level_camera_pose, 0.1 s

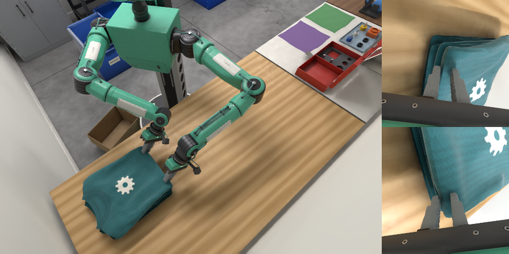R -287 994 471, -50 76 -41, -59 -64 -49, 18. L -170 992 326, -50 76 -40, -59 -65 -48, 18. Base. Camera 1900, -6 86 51, 100 7 0
R428749368450576459441436451018 L457748332450576460441435452018 B500500500

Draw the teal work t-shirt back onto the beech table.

R432748371451577459441436452018 L461748334
